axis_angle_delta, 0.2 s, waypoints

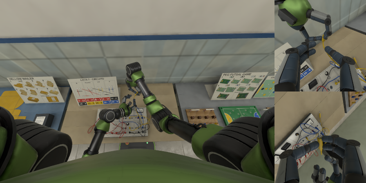R 465 0 287, -40 -34 -85, -41 -76 50, 6, tips 0 -11 127, 12 12 131, -12 12 131. L 410 41 316, 85 -32 -42, -48 -78 -39, 23, tips 0 21 146, 12 -19 147, -12 -19 147. Base. Head 0 62. Camera 96 0 1024, 47 0 -88, 0 -100 0

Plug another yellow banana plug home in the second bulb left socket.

right position: 0.0 0.0 0.0; gripper: 0.0; thumb: 0.0 0.4 -0.2; index: 0.0 -0.5 -0.3; middle: 0.0 -0.4 -0.2
left position: 0.8 -0.6 -1.5; rotation: -0.10 -0.93 -0.36 2.2; gripper: 2.3; thumb: 0.0 0.0 0.0; index: 0.0 0.0 0.0; middle: 0.0 0.0 0.0
base: 0.0 0.0 0.0
